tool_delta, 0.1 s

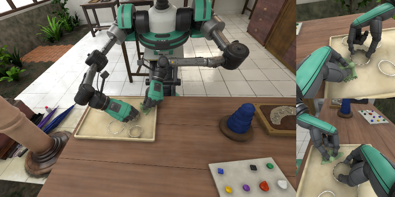R -117 479 406, 23 87 44, 87 1 -49, 19, tips 14 23 125, 15 70 126, 7 43 74, -10 40 66, -21 39 59. L -62 492 447, -50 87 -5, -10 0 99, 0, tips 15 -43 124, 16 -59 125, 7 -45 62, -10 -43 56, -22 -42 51. Base. Camera 515, -6 70 71, 100 9 0

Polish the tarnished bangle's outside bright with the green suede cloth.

R499500501482500532498t501501499i500499500m500500500r500500500l500500500 L496486498495500509500t501491497i501508497m500500500r500501500l500500500 B500500500
